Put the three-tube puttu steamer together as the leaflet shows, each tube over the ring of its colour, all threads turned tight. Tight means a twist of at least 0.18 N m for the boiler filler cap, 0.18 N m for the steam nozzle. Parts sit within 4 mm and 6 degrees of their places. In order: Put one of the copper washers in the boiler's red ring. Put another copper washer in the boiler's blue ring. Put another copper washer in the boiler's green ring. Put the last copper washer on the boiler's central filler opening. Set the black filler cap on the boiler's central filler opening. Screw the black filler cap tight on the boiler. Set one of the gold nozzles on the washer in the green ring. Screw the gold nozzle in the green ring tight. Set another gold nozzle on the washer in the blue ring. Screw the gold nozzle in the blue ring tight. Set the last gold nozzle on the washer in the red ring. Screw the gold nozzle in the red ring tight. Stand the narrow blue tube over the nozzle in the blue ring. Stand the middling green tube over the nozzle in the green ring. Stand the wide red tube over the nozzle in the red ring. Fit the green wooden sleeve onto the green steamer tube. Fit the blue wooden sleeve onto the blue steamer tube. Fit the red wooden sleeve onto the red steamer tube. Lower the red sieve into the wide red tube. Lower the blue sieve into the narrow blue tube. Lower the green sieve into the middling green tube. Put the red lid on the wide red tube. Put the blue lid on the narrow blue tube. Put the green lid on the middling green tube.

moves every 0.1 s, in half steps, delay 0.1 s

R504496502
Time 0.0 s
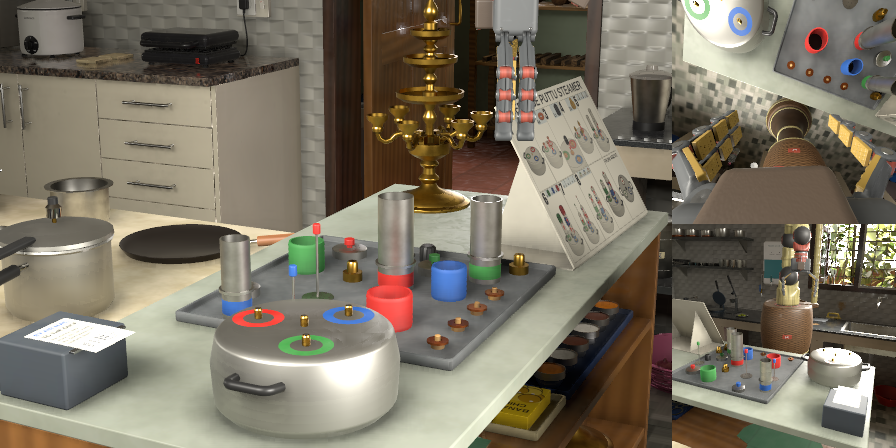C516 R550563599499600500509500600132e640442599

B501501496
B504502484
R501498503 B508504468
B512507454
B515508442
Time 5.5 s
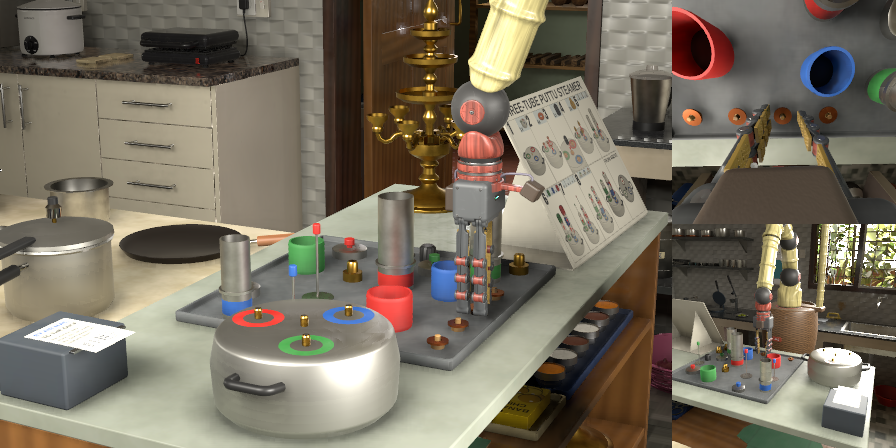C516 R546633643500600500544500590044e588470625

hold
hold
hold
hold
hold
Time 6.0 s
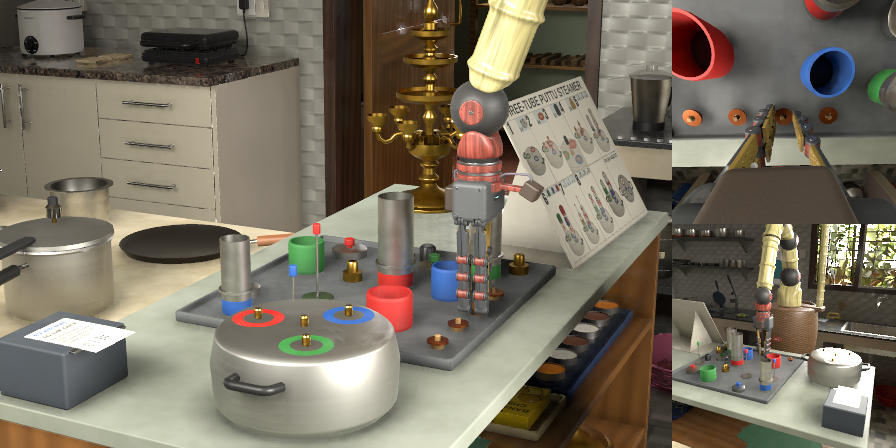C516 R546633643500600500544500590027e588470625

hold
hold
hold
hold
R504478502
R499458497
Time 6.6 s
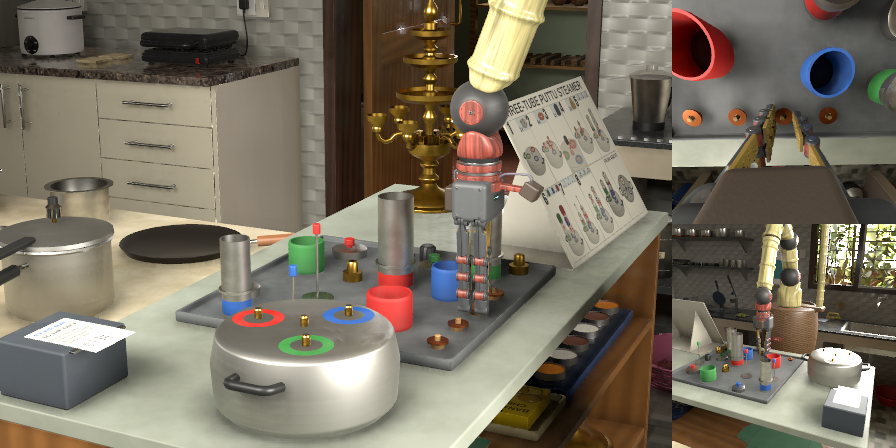C516 R546633643500600500544500590027e588470625

R480442480
R457442459500500500500
R436446442
R427454433500500500500
R423462431
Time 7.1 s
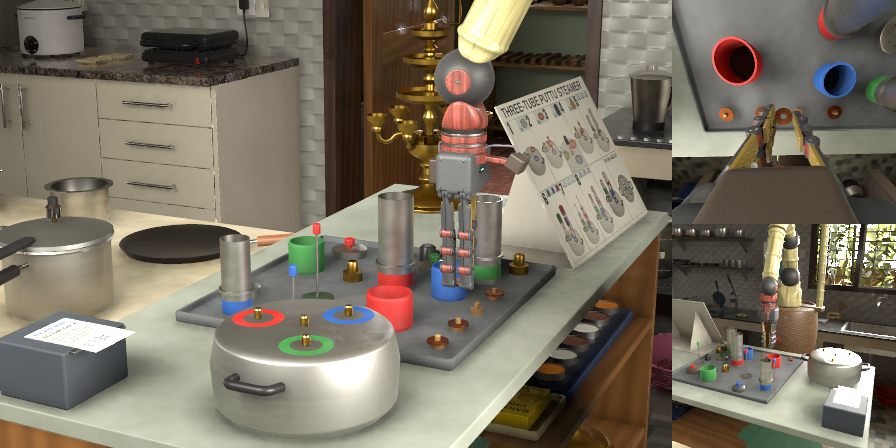C516 R537620635500600500544500590027e591464617

R423466431
R423466431
R421466431
R422470429
R420472428
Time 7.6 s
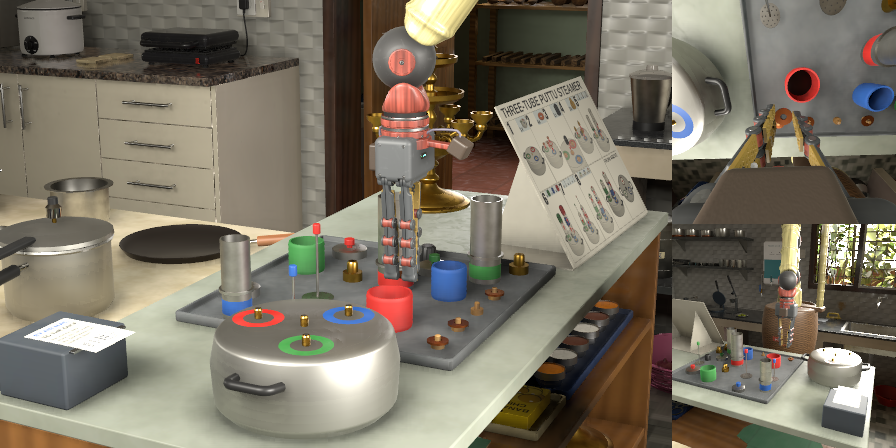C516 R516611616500600501544499590027e585465606

R420472428
R420472428
R422474429
R422476429
R420478428
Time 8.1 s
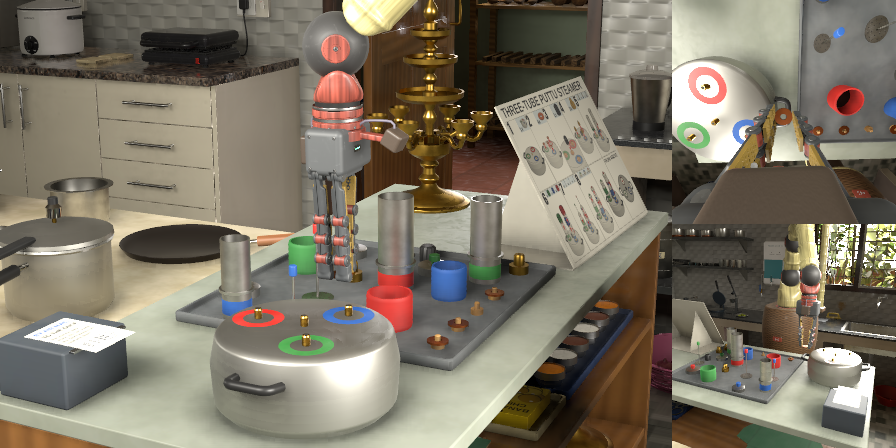C516 R494604596501600500544499590027e576470597

R422482429
R428490434
R439500445
R460510463
R480516480
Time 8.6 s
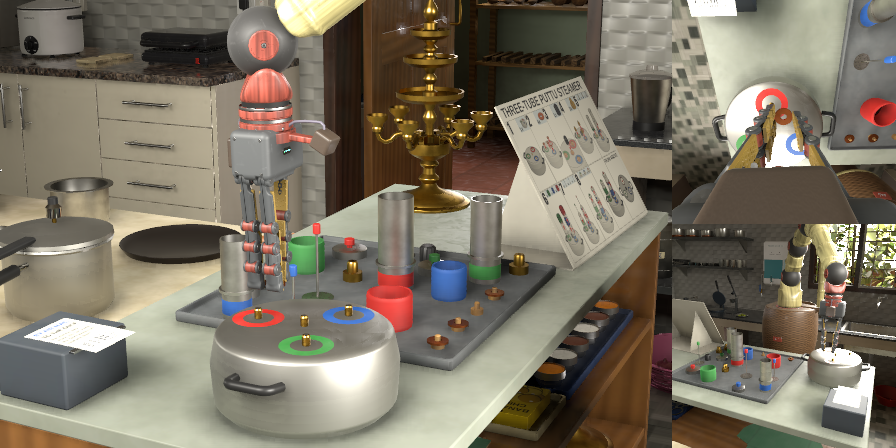C516 R473602578501600500544499590027e565482588

R496512494
R502504501
hold
R504498502
hold
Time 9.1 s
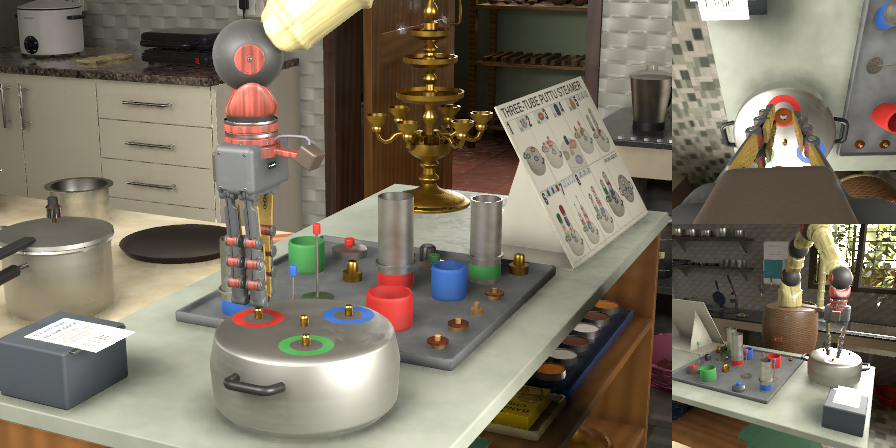C516 R470605575500600500544500590027e562485586

hold
hold
hold
R504500502
R504504500
R503508499
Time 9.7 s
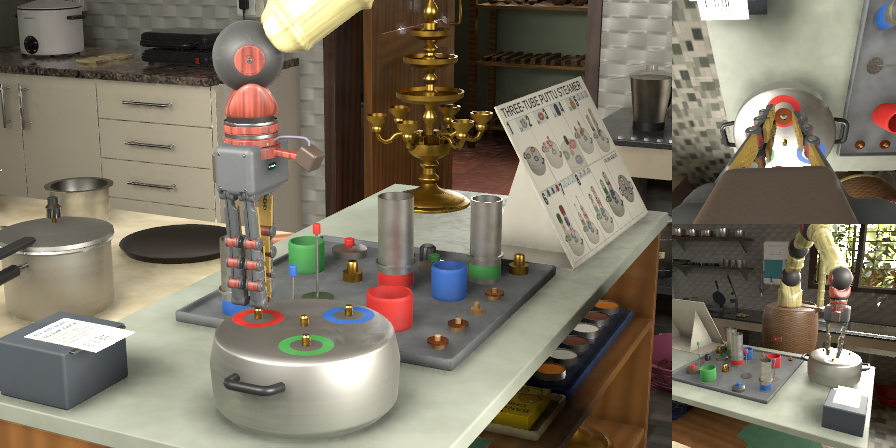C516 R470606575500600500544500590027e562485586

R502506501
R504506502
R504506502
R504506500
R504508500
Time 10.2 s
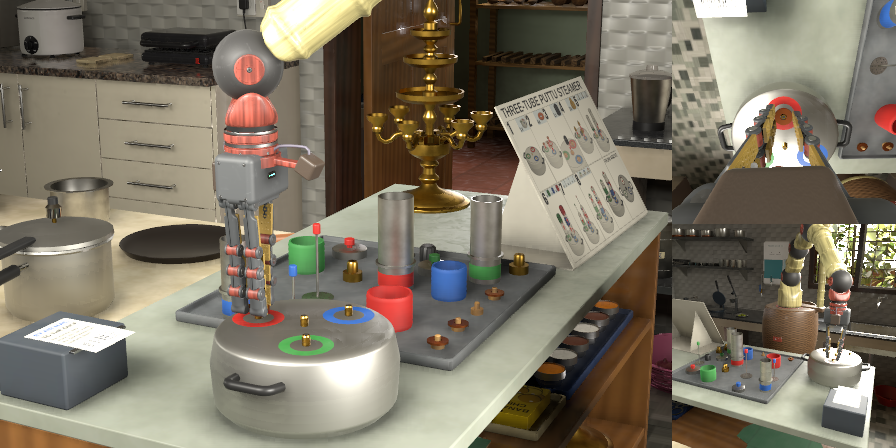C516 R470608575500600500544500590027e561487586

R504506502
R504504502
R504500502
hold
hold
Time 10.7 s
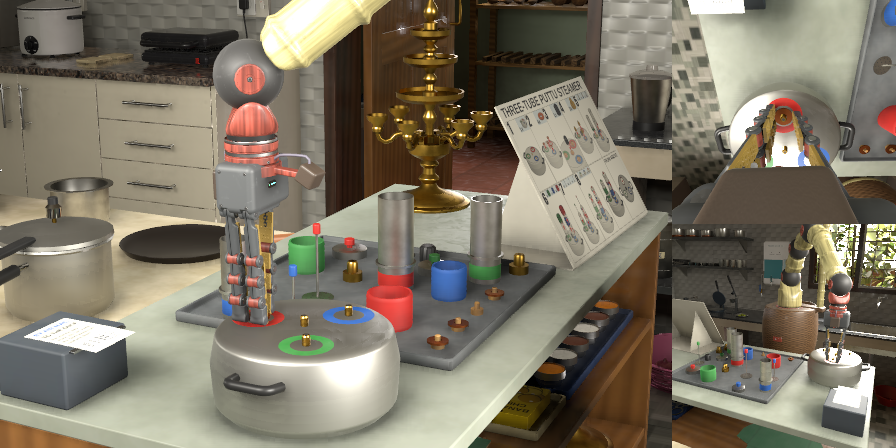C516 R470611575500600500544500590027e560488586

R503496499502500501512
hold
R502496501500500500500
hold
R504496502
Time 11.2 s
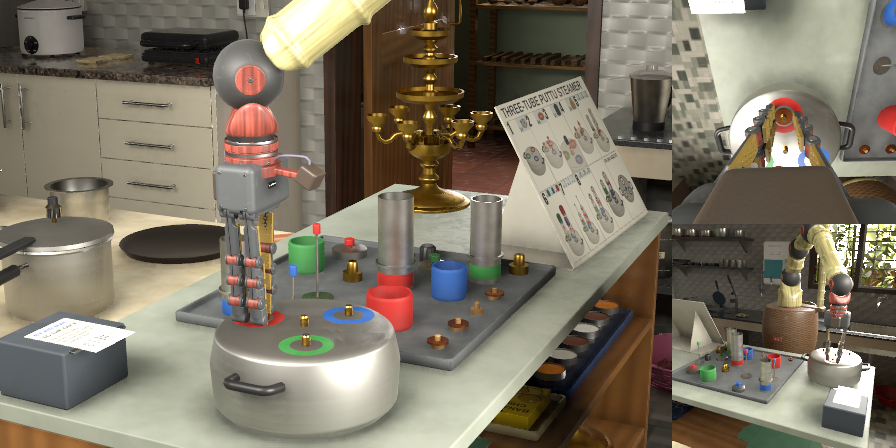C516 R470611575500600500544500590030e560488586

hold
hold
hold
R504480502500500500505
R508462506
R526456525
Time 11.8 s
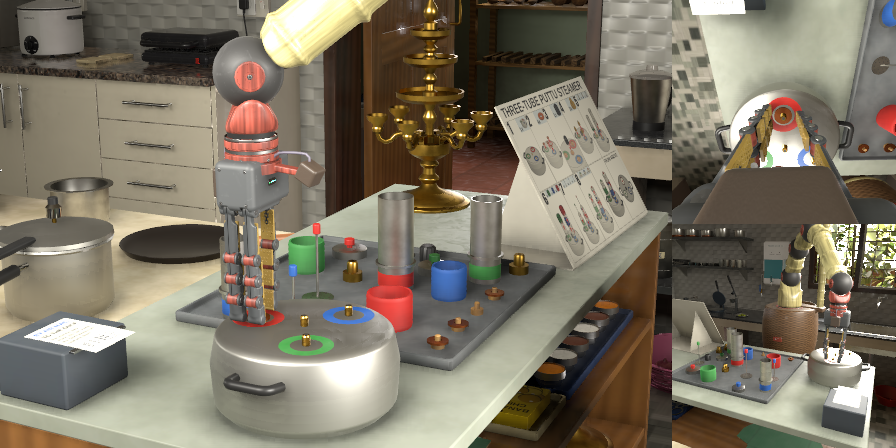C516 R470609575500600500544500590039e561487586

R552464547
R568476565
R575488574
R578500576
R577502573
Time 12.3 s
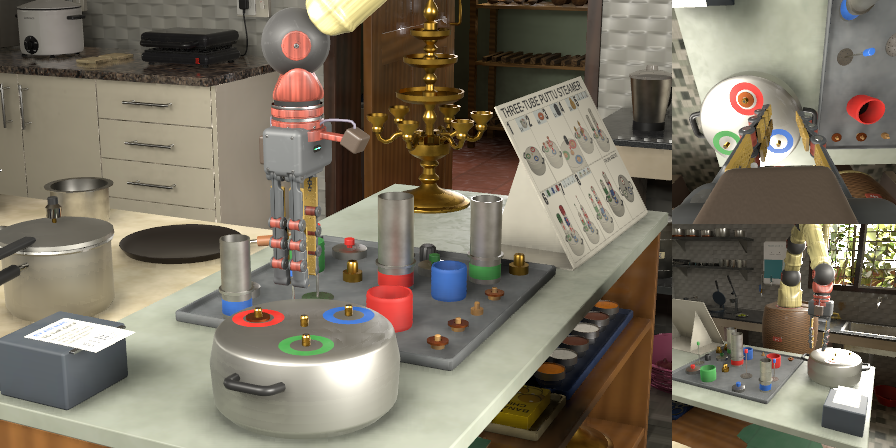C516 R485603590499600500544500590039e571475593

R577504573
R579506574
R578508576
R578508576
R576508575
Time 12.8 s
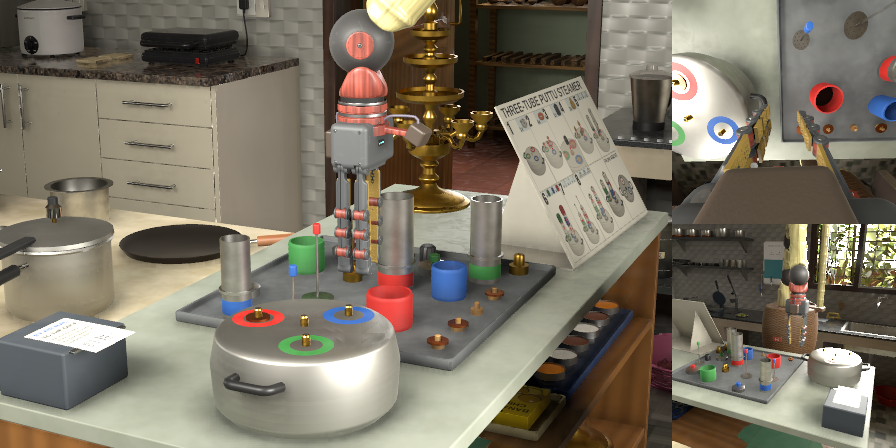C516 R505606610499600500544500590044e582466603

R577510573
R579512574
R579512574
R576512575
R577514573
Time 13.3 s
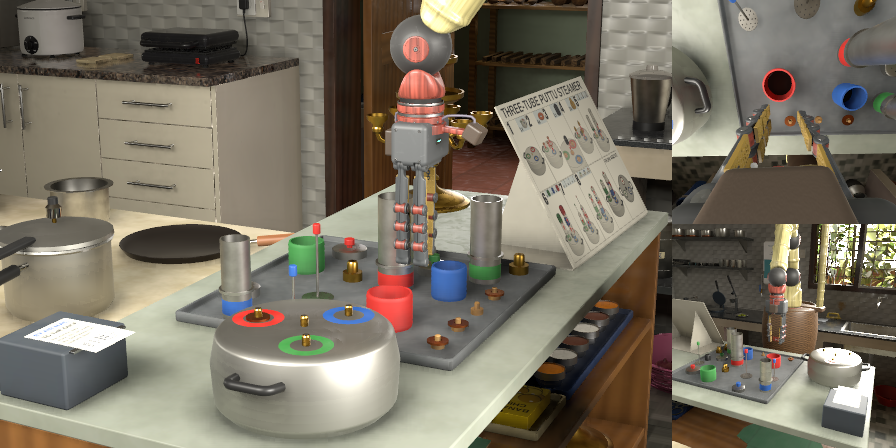C516 R525610630499600500544500590044e591462612

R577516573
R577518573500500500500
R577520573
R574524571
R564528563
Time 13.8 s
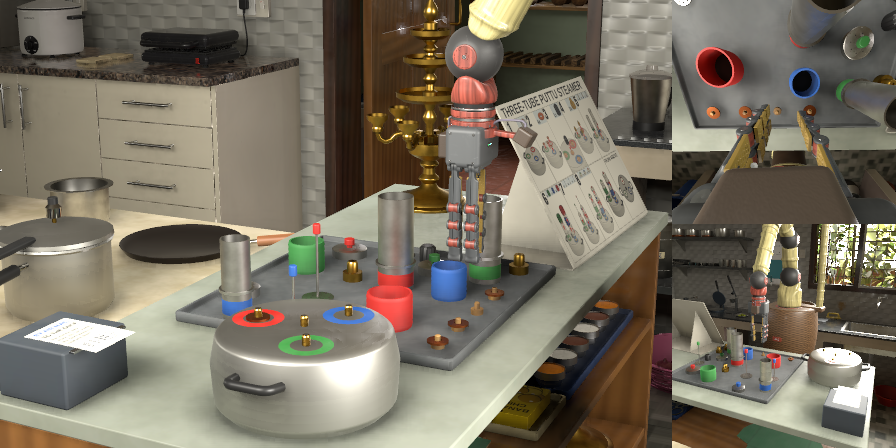C516 R545615650499600499544501590044e599461623

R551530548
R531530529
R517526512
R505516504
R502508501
